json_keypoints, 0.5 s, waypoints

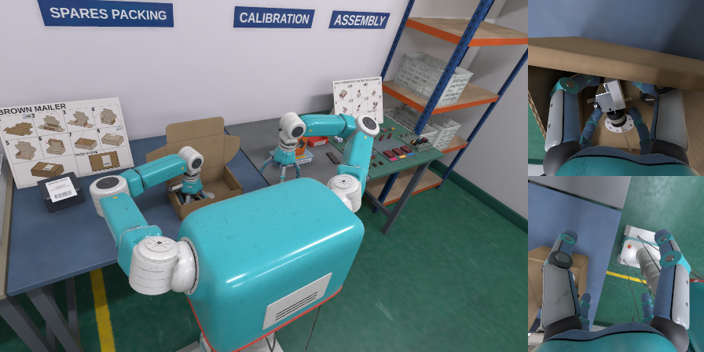R 317 -238 980, 5 0 -100, -85 53 -5, 126, tips 0 -70 124, 71 0 124, 0 71 124, -71 0 123. L 469 48 810, 1 0 -100, 58 81 0, 61, tips 0 37 123, 37 0 123, 0 -38 123, -38 0 123. Base. Camera -344 338 1663, 62 -47 -63, -51 -85 14
{"right": {"points": [310.2, -237.9, 1100.1, 378.7, -276.4, 983.6, 254.6, -199.6, 976.9], "thumb": [0.0, -70.4, 123.5], "index": [70.5, 0.0, 123.5], "middle": [0.0, 70.6, 123.8], "ring": [-70.8, 0.0, 123.2]}, "left": {"points": [467.5, 48.4, 930.1, 492.3, 81.0, 810.3, 445.2, 14.9, 810.0], "thumb": [0.0, 36.5, 123.4], "index": [37.5, 0.0, 123.1], "middle": [0.0, -38.0, 123.1], "ring": [-38.0, 0.0, 122.8]}, "base": [0.0, 0.0, 0.000]}

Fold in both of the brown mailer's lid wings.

{"right": {"points": [409.8, -222.9, 1122.2, 471.6, -212.6, 1005.7, 360.9, -205.3, 1000.6], "thumb": [0.0, -54.0, 123.2], "index": [47.7, 0.0, 123.2], "middle": [0.0, 48.5, 123.5], "ring": [-47.8, 0.0, 123.5]}, "left": {"points": [469.0, 68.0, 1014.5, 493.2, 85.4, 894.6, 451.1, 44.5, 894.5], "thumb": [0.0, 24.3, 123.4], "index": [25.1, 0.0, 123.1], "middle": [0.0, -25.5, 123.1], "ring": [-26.6, 0.0, 122.8]}}
